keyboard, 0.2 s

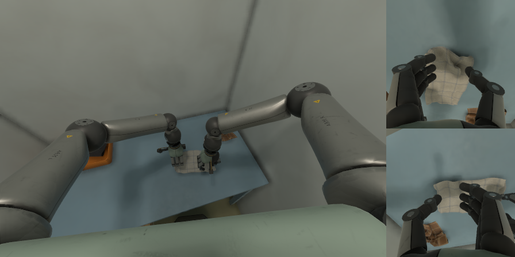R 81 730 307, 0 100 -1, -100 0 -5, 36, tips 0 -28 145, 23 26 146, 0 26 146, -23 26 146. L -93 769 367, 0 100 0, -14 0 99, 59, tips 0 39 145, 23 -37 146, 0 -38 146, -23 -38 147. Base. Head -6 53. Camera 1640, 0 80 60, 100 0 0

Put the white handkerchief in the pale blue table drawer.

R> a1 f15 x1
